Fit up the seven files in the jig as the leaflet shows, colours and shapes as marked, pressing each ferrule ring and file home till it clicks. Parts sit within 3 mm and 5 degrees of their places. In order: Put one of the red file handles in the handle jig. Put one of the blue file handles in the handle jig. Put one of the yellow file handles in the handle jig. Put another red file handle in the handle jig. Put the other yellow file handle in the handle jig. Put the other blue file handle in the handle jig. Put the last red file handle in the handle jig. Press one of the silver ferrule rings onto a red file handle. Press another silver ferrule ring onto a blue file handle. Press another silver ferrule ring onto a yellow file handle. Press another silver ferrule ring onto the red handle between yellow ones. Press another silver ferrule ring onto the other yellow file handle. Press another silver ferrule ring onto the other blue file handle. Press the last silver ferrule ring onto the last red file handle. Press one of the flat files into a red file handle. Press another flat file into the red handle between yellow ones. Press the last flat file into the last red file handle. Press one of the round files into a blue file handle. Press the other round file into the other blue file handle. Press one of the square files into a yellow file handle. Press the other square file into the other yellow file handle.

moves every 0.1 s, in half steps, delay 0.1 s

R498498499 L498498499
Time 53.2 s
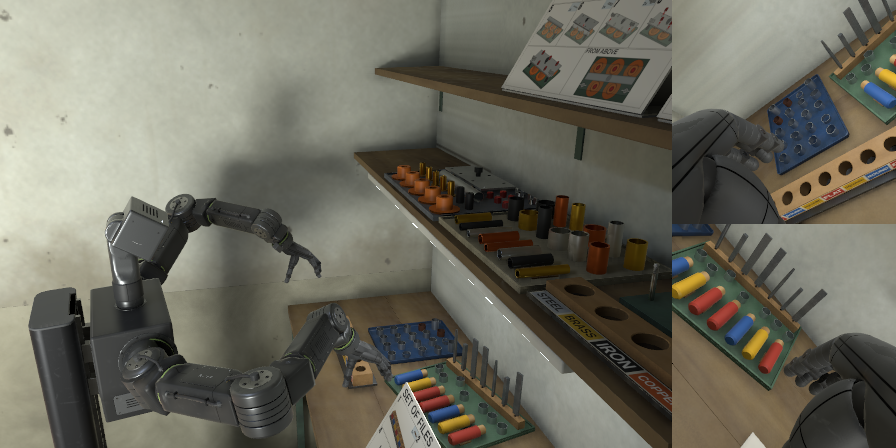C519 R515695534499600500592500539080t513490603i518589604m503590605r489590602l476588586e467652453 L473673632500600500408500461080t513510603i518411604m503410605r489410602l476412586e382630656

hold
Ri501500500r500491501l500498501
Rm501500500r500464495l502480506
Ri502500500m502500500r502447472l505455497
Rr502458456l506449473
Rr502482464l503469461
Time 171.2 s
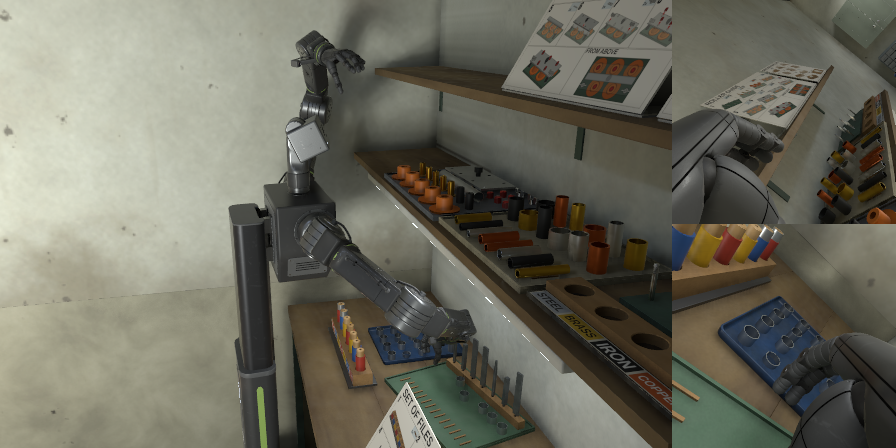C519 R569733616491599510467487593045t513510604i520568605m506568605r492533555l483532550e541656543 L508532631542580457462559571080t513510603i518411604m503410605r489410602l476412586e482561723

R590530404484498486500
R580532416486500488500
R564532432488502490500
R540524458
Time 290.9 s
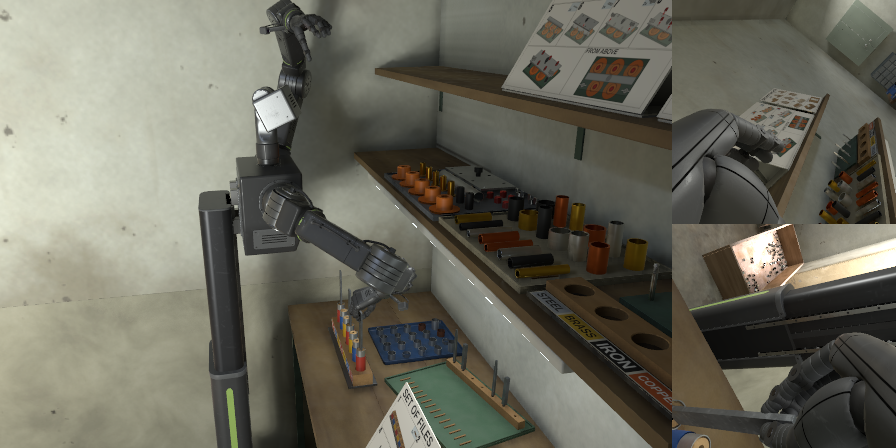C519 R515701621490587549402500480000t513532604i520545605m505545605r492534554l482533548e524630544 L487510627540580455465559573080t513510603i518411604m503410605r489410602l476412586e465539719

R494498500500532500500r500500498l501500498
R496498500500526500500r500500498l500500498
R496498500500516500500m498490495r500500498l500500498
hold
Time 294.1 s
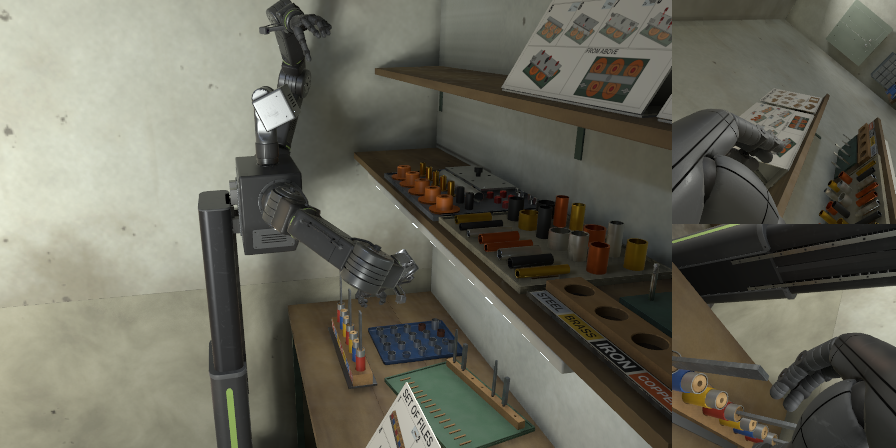C519 R524689622514581557401508513032t513517604i520562605m505562605r492534554l482533548e516624533 L487510626540580455465559573080t513510603i518411604m503410605r489410602l476412586e465539720

R597556530512550489500l500500501
R597558528514548489500
R599562526514548489500
R599562524515548487500
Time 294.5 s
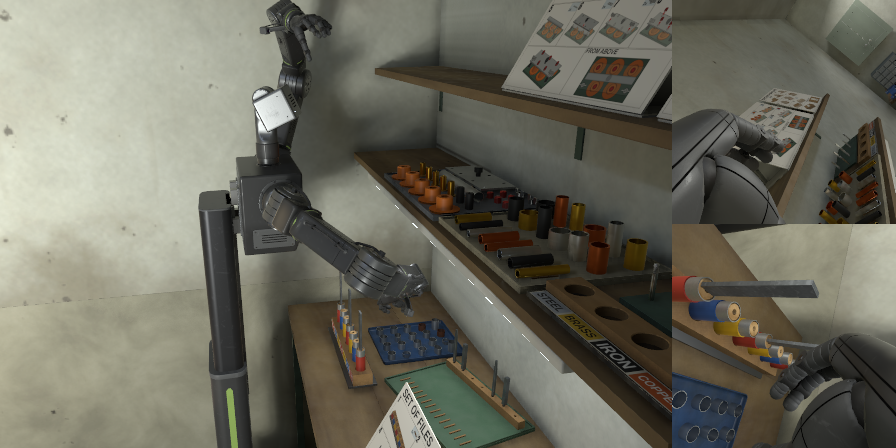C519 R543699627536575555411511543032t513517604i520562606m505562605r492534555l482533550e518628536 L487510627540580455465559573080t513510603i518411604m503410605r489410602l476412586e465539719

R601564522517548487500e505554534
R599564520519548487500e502560536
R599562518519548487500
R591562516519546487500
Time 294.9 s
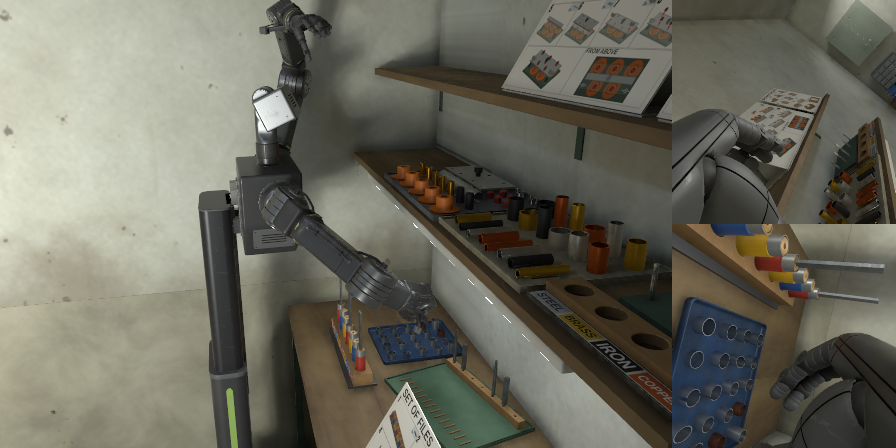C519 R559708629552568551424511564032t513517604i520562606m505562605r492534555l482533550e519637541 L487510627540580455465559573080t513510603i518411604m503410605r489410602l476412586e465539719

R583560516519546487500e468594545
R571558515519546487500e456602550
R561556515517548487500e446604554
R549552514516546489500e444594558
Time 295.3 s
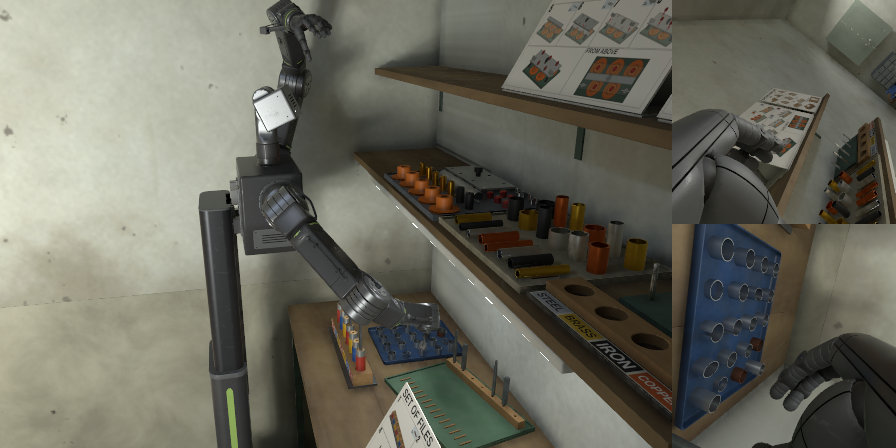C519 R576718632570558541446506584032t513517604i520562606m505562605r492534555l482533550e515651549 L487510627540580455465559573080t513510603i518411604m503410605r489410602l476412586e465539719

R537544512514542491500e446582558
R522534509510532494500e456562548
Re471538529
hold
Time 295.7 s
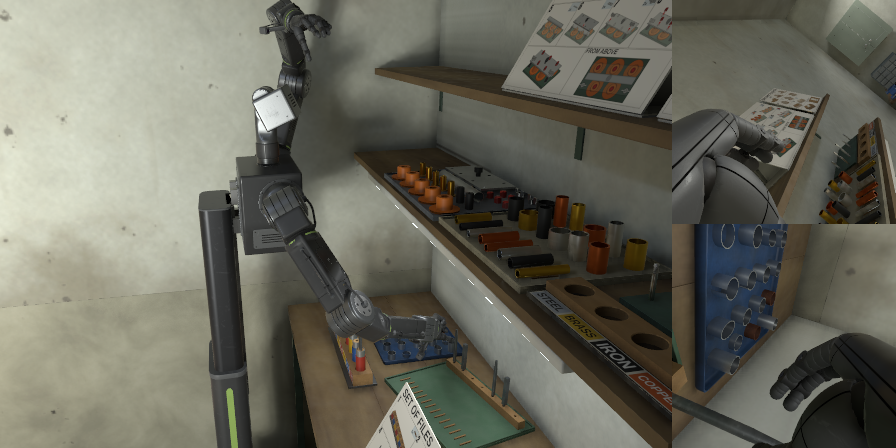C519 R583725633581552528466501594032t513517604i520562606m505562605r492534555l482533550e507665557 L487510627540580455465559573080t513510603i518411604m503410605r489410602l476412586e465539720

hold
hold
hold
R512518505t500502500i500496500m500497500
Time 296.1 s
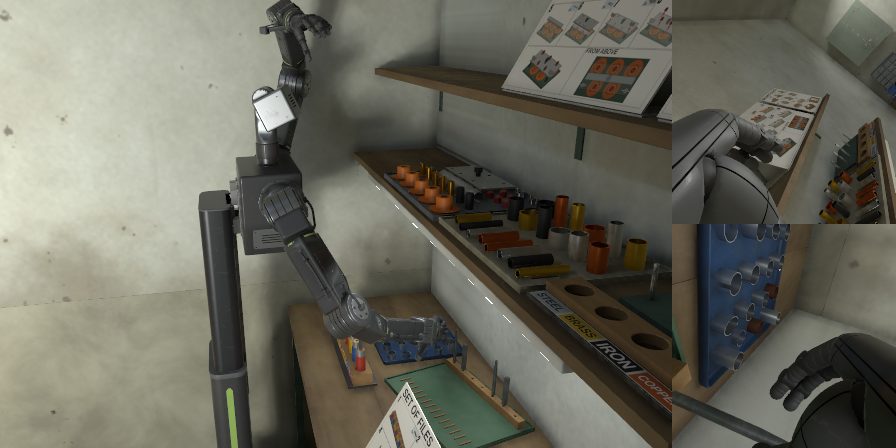C519 R583726633581552527468501595032t513517604i520562606m505562605r492534555l482533550e505667559 L487510627540580455465559573080t513510603i518411604m503410605r489410602l476412586e465539719

R524538507502500498500t500505500i500494500m500495500e491534566
R528544509i500494500e491538580
R522538507t500504500i500494500m500495500e495528568
R512524505t500503500i500494500m500495500e502514544
